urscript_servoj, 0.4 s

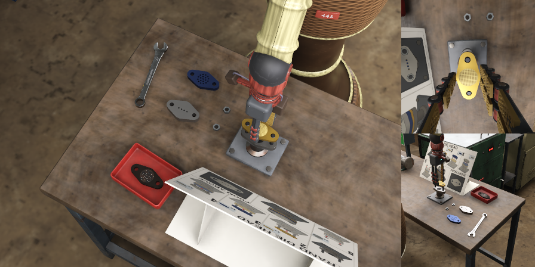R joints 15 23 45 86 0 27 -86, 550 -140 133, 0 0 -100, -94 34 0, 44. Torso joints 375. Camera 1139 -167 1356, -41 -8 -91, -15 99 -2
servoj([0.2658, 0.3933, 0.7770, 1.4960, 0.0053, 0.4736, -1.4934])
rq_move(169)
set_torso([0.375])

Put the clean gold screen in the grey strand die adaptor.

servoj([0.2647, 0.4558, 0.7970, 1.4619, 0.0058, 0.4231, -1.4929])
rq_move(190)
